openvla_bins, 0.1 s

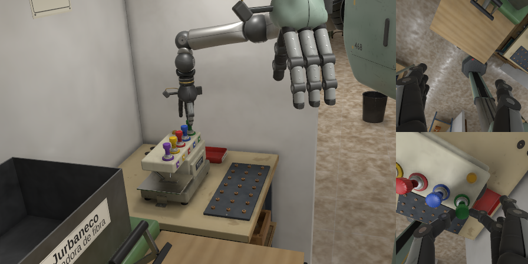R -34 -49 1643, 7 92 39, -20 -37 91, 22, tips 0 -20 145, 23 78 145, 0 20 147, -23 78 145. L 151 -77 642, 7 92 37, -16 -36 92, 126, tips 0 76 145, 23 -74 147, 0 -74 147, -23 -74 147. Base. Camera 803, -7 -92 -37

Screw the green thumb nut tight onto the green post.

128 128 128 126 99 116 45 128 128 128 128 128 128 128 128 128 128 128 128 128 128 128 128 128 128 255 128 128 128 128 128 128 128 128 128 128 128 128 128 128 128
